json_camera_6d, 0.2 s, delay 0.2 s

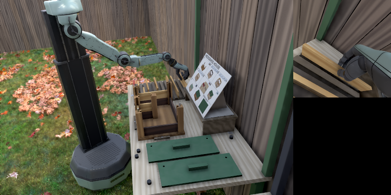R 309 -163 1896, 16 85 49, 98 -19 1, 6, tips 20 43 148, 31 68 150, 9 68 149, -13 49 75. Base. Camera 897, -9 -87 -49
{"arm": {"position": [0.309, -0.163, 1.896], "rotation": [-0.098, -0.484, 0.870, 0.982, -0.190, 0.005], "gripper": 0.006, "thumb": [0.020, 0.043, 0.148], "index": [0.031, 0.068, 0.150], "middle": [0.009, 0.068, 0.149], "ring": [-0.013, 0.049, 0.075]}, "base": [0.000, 0.000, 0.000]}

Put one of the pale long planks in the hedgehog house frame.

{"arm": {"position": [0.298, -0.242, 1.846], "rotation": [-0.099, -0.483, 0.870, 0.982, -0.188, 0.007], "gripper": 0.000, "thumb": [0.023, 0.070, 0.136], "index": [0.028, 0.055, 0.145], "middle": [0.007, 0.055, 0.143], "ring": [-0.013, 0.049, 0.071]}, "base": [0.000, 0.000, 0.000]}
